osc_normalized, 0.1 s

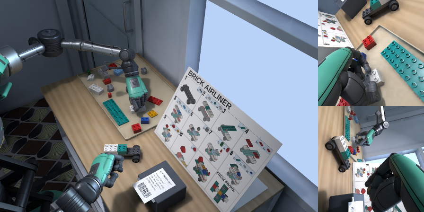R 535 -113 963, 61 35 -71, -14 93 34, 0, tips 21 44 80, 17 48 125, 6 44 75, -10 40 66, -22 39 60. L 569 273 854, -1 0 -100, -30 95 0, 11, tips 18 -28 106, 17 -65 108, 7 -43 74, -10 -40 66, -21 -39 60. Base. Camera 622 -628 1717, 4 72 -69, 100 -6 0

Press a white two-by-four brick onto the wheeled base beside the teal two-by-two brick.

[0.000, 0.000, 0.000, 0.000, 0.000, 0.000, 1.00, 0.000, 0.000, 0.000, 0.000, 0.000, 0.000, 0.000, 0.000, 0.000, 0.000, 0.000, 0.000, 0.000, 0.000, 0.000, 0.001, 0.000, -0.008, 0.000, 0.000, 0.000, 0.77, 0.000, 0.000, 0.000, 0.000, 0.000, 0.000, 0.000, 0.000, 0.000, 0.000, 0.000, 0.000, 0.000, 0.000, 0.000, 0.000, 0.000, 0.000]
